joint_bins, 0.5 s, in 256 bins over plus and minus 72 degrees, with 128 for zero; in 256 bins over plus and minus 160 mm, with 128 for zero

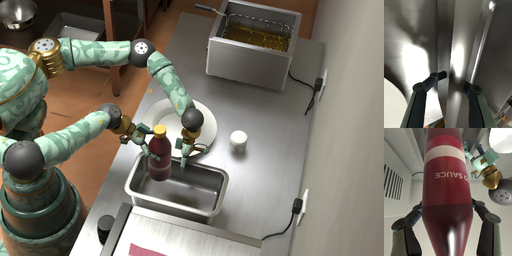R joints 121 13 -108 103 61 -58 -6, 471 85 247, 71 28 -64, -36 93 0, 53, tips 0 -33 96, 0 31 97. L joints 98 40 -117 70 -54 54 -63, 505 168 62, 9 -42 -90, 19 -88 43, 0, tips 0 4 96, 0 -6 96. Torso joints 368. Camera 885 -629 1365, -26 57 -78, 88 47 5

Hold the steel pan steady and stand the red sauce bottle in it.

109 126 118 129 100 133 141 117 128 128 128 128 128 128 127 128 128 127 128 128 128 0 128 128 128 128 128 128 130
